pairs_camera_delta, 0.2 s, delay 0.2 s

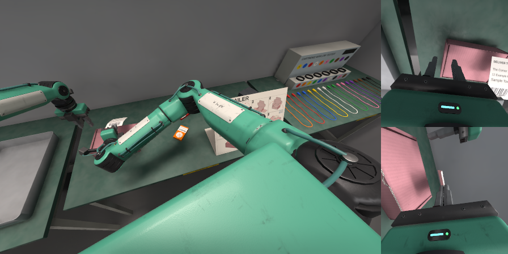R -358 2 631, -35 -55 76, -6 -79 -61, 0. L -533 -11 683, 0 63 78, 98 -15 11, 37. Base. Head -29 52. Camera 682, 0 -62 -79

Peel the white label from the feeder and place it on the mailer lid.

R: position x=-22 y=+35 z=+18 rotation rx=+0.3 ry=+0.2 rz=+0.8 grip=-1 | L: position x=+0 y=+0 z=+0 | base forward=+0 left=+0 turn_left=+0.0
